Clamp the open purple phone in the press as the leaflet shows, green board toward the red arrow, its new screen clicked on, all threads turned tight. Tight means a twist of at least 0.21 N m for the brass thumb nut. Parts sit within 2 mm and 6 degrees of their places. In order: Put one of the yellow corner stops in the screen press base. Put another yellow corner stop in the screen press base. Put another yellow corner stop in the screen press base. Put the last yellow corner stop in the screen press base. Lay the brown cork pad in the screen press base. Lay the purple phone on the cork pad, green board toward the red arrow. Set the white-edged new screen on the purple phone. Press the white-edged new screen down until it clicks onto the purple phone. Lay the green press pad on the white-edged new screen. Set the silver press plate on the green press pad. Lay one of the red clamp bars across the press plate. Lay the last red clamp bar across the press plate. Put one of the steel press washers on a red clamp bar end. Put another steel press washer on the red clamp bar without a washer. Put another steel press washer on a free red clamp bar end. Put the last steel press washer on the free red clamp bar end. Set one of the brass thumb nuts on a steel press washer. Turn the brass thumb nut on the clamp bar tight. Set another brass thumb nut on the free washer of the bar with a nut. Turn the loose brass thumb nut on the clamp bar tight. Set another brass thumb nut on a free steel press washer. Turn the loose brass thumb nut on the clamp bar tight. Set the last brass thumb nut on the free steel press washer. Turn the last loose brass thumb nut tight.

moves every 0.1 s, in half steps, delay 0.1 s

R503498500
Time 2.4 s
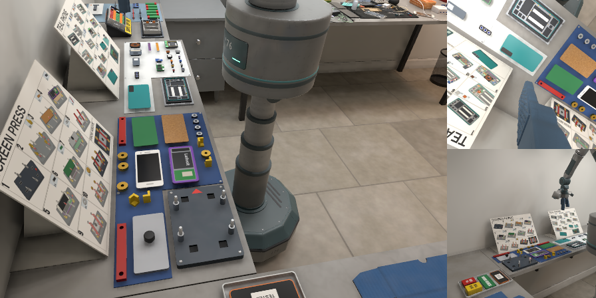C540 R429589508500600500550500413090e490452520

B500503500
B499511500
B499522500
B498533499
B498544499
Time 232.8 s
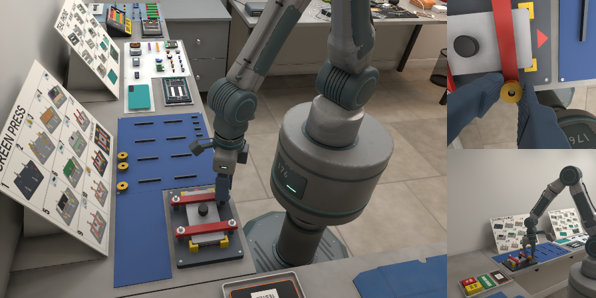C540 R510654392501600503527496596025e556517429

R512498494500614497500
R511498493500616497500
R507498491500616497500
R506498489500614497500
R503498490500614497500
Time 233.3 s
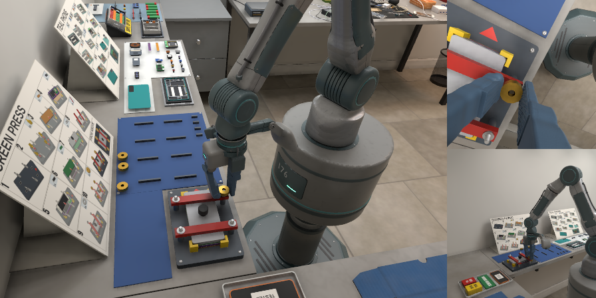C540 R512654390504600501596496527025e557517429

R500498490498616499500
R497498490498616499500
R495498491498614499500
R493498492498614499500
R489498494498614499500
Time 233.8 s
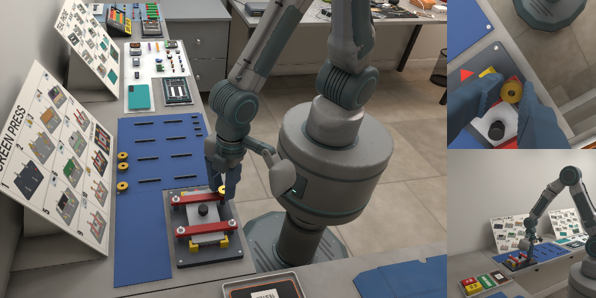C540 R511654387503600497573496432025e557517428

R488498496498614499500
R488498499498614499500
R487498500498616499500
R488498503498616499500
R488498506499614502500
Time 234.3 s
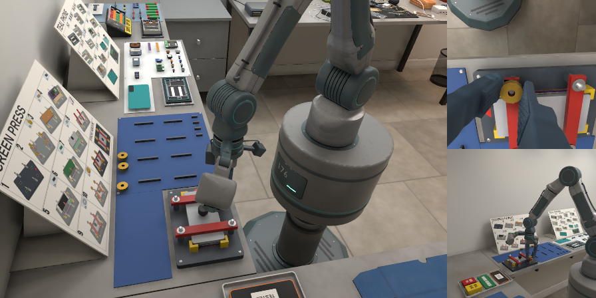C540 R508654386500600496479496402025e556517428

R490498510499614502500
R491498511500614500500
R493498512500608500500
R496498512502594501500
R497498510502580501500
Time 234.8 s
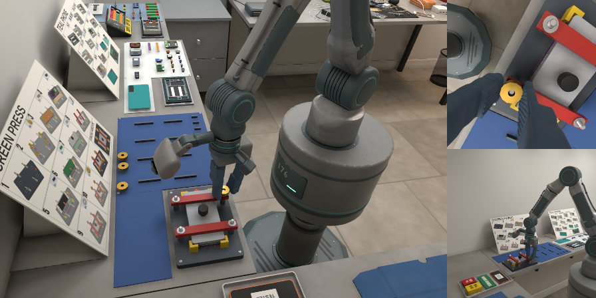C540 R506654388497600498407496464025e556517428

R500498510501572498500
R501498508500554500500
R501498506500530500500
hold
hold
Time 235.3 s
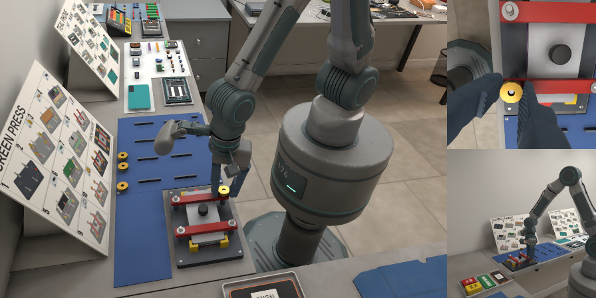C540 R505654389496600500400496508025e556517429

R500498503500502500510
R500498503500502500507
hold
hold
hold
R500498500
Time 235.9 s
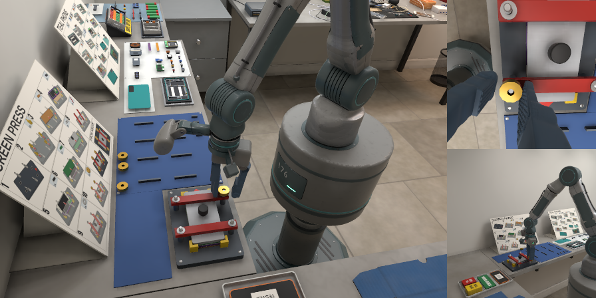C540 R505654390496600500400496508033e556517429

R499498502
R499498502
hold
hold
R502486501
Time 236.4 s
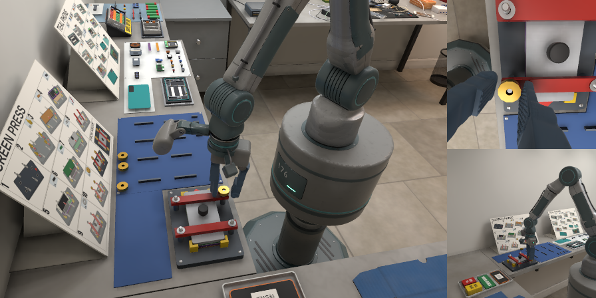C540 R505654390496600500400496509033e555517428

R499474502500498500500
R489458501500488500500
R475450503500472500500
R449458506500448500500
R427472509500426500500
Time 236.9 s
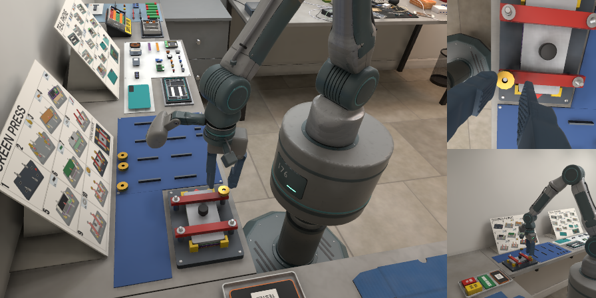C540 R501646390496600499400496495033e558515431

R412486512500410500500
R405494514500402503500
R405498514499398502500
R403498513499398502500
R403498513499398502500
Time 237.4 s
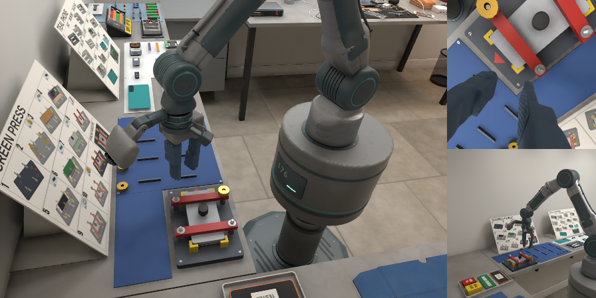C540 R478643392498600497436497423033e547520431

R403498513499398502500
R405498514500398503500
R406502513500402503500
R420518511499414502500
R437540509499432502500
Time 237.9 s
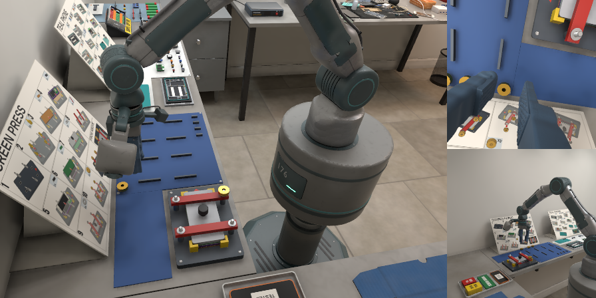C540 R453644395501600496520496402033e530531430

R462560506499456502500
R482570504499478502500
R496558502499492502500
R500536500
R503514500
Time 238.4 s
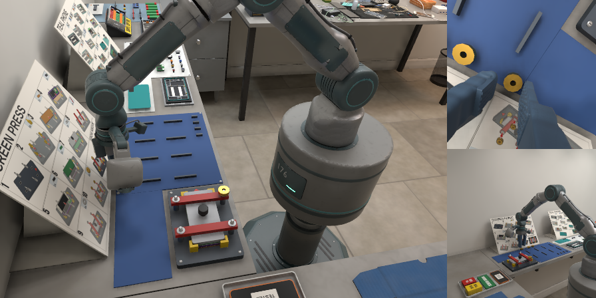C540 R445659396502600495547495412033e519542429

hold
hold
hold
R503502500502500501500
R504506498
R504514498
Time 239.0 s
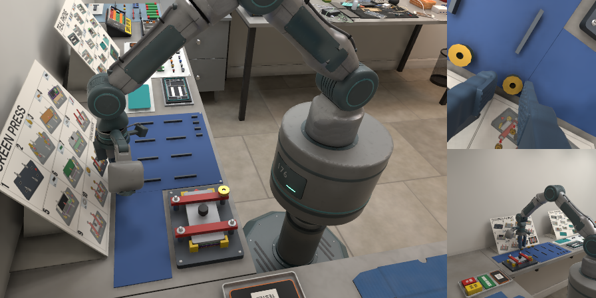C540 R445660396502600496546495412033e518543428

R504520498
R503518500
R503510500
hold
R503498502
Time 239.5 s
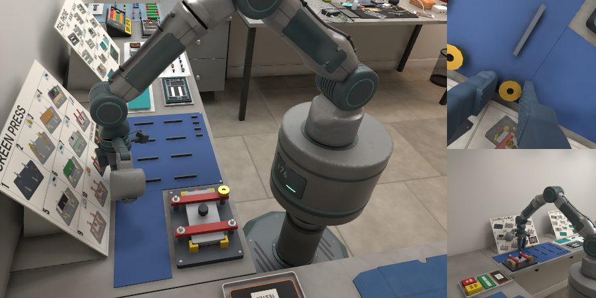C540 R446665395501600496546496412033e517545427

R502498501500500500488
R502498501
hold
hold
hold
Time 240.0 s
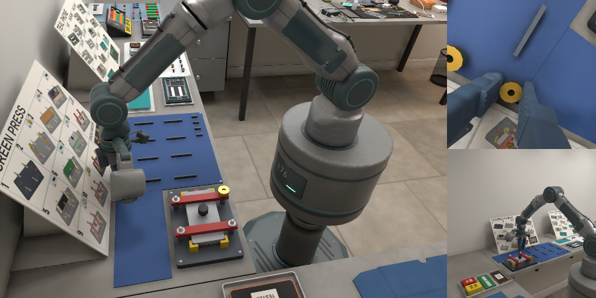C540 R446665396502600496546496412026e517545427

hold
R503482500500496500500
R507464498500488500500
R515438497500470500500
R523422493500450500500
R533428490500428500500
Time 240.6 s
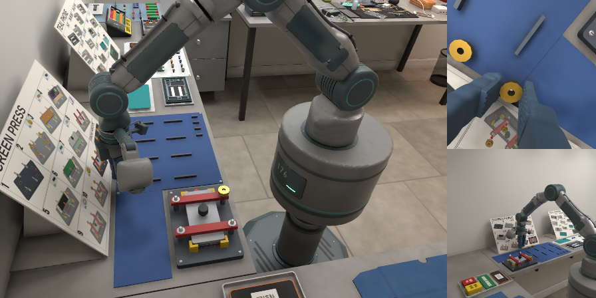C540 R448657395502600496559496419026e520541428

R538448487501410498500
R543474488501398498500
R546490487501394498500
R547498489500392500500
R546498487500390500500
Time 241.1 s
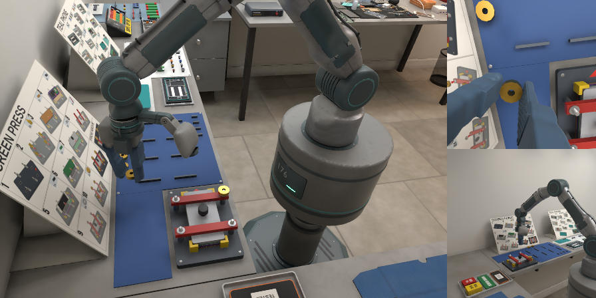C540 R458648392504600499599496491026e528534428

R546496487500390500500
R546496487500390500500
R546498487500392500500
R546498487500392500500
R546498487500392500500
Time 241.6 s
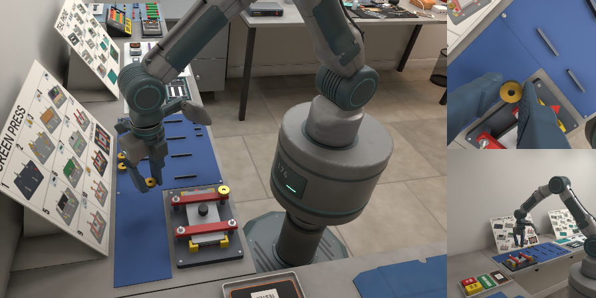C540 R469648389503600503563496577026e534529426

R544498486500394500500
R540500488500404500500
R533504490500418500500
R524506496500444500500
R514506498500470500500
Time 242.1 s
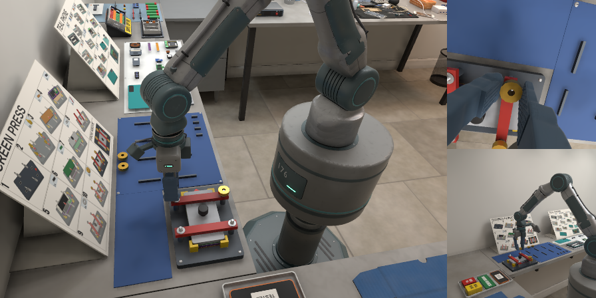C540 R479649386500600504484496599026e541526425

R506504499500488500500
hold
hold
hold
R502496501499498502500
hold
